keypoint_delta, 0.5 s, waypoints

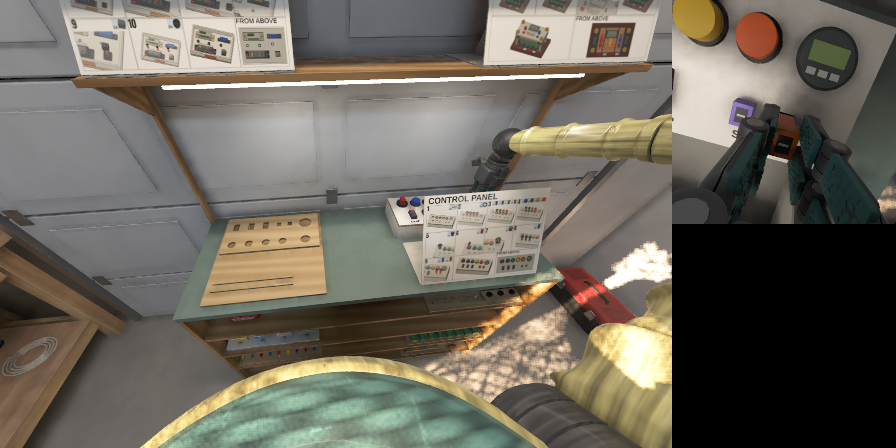R 549 542 697, -1 100 1, 99 1 11, 20. Base. Head -10 44. Camera 1521, 0 69 72, 100 0 0

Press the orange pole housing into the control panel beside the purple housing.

R500511500513500501491499499 B500500500 E502500
